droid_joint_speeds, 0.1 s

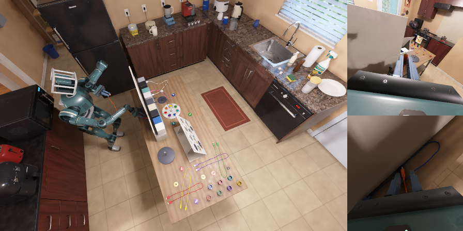R joints 72 4 -82 59 32 -68 70, 673 -18 60, 66 -8 -74, -11 -99 0, 25. L joints 126 23 -87 124 46 -82 94, 443 -29 460, 94 -30 -18, -30 -95 1, 11. Torso joints 384. Base. Camera 1215 -906 1508, -10 53 -84, 99 7 -8

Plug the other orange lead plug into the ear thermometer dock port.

[0.00, 0.00, 0.00, 0.00, 0.00, 0.00, 0.00, 0.77, 0.00, 0.00, 0.00, 0.00, 0.00, 0.00, 0.00, 1.00, 0.000, 0.000, 0.000, 0.00]
